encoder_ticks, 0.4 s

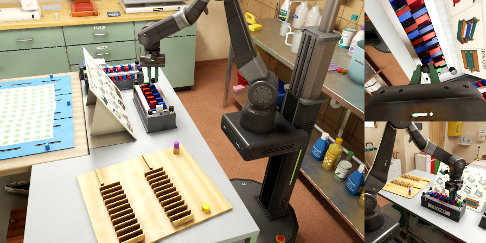R joints 33 36 85 0 60 -105, 441 -324 978, 0 1 -100, 95 -32 0, 19. Torso joints 467. Base. Camera 730 931 1630, -27 -78 -57, -95 31 3
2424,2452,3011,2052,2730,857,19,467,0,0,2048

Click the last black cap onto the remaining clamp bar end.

2500,2488,2955,2047,2747,784,0,467,0,0,2048
